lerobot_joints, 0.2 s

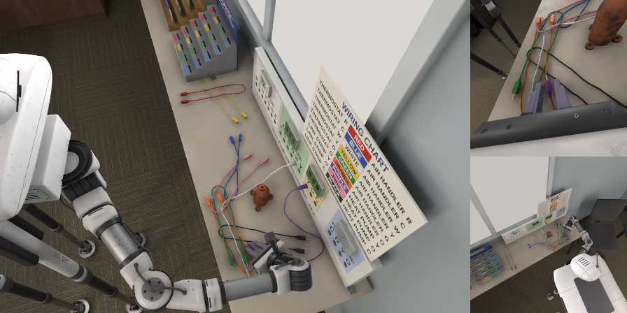R joints 63 84 -93 68 -55 106 -116, 703 -173 814, -41 58 -71, 82 58 0, 22. Torso joints 569. Base. Camera 609 -462 1850, 6 52 -85, 99 -12 0
{"j1.pos": 63.0, "j2.pos": 83.7, "j3.pos": -93.3, "j4.pos": 68.3, "j5.pos": -54.7, "j6.pos": 106.3, "j7.pos": -115.8, "grip.pos": 20, "t1.pos": 569.1, "forward.pos": 0.0, "left.pos": 0.0, "turn_left.pos": 0.0}

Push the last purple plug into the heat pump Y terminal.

{"j1.pos": 63.2, "j2.pos": 83.5, "j3.pos": -93.3, "j4.pos": 68.7, "j5.pos": -54.9, "j6.pos": 106.1, "j7.pos": -115.6, "grip.pos": 20, "t1.pos": 569.1, "forward.pos": 0.0, "left.pos": 0.0, "turn_left.pos": 0.0}
